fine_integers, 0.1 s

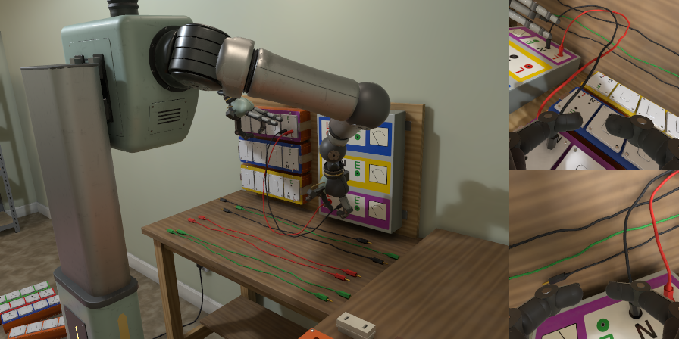R 587 -184 106, 25 15 -96, 19 96 20, 21, tips 0 -20 129, 23 102 129, 0 19 131, -23 100 131. L 582 138 321, 29 -39 -88, -23 86 -46, 20, tips 0 20 129, 23 -101 130, 0 -18 130, -23 -100 131. Base. Camera -456 -908 626, 67 69 -28, 70 -71 -6
58726,-18427,10644,3119,28747,2569,2065,0,-1979,12879,2303,10239,12935,0,1856,13067,-2303,10010,13141,58214,13796,32104,-4338,28015,-6453,2044,0,1999,12872,2303,-10129,13043,0,-1815,13049,-2303,-10016,13145,0,0,0

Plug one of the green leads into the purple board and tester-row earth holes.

56103,-20552,10941,5099,28721,2434,2098,0,-2033,12892,2303,10208,12957,0,1868,13059,-2303,10320,12841,55333,15511,30443,-6368,28017,-5884,2067,0,2000,12880,2303,-10277,12939,0,-1827,13041,-2303,-10291,12906,4,-7,0
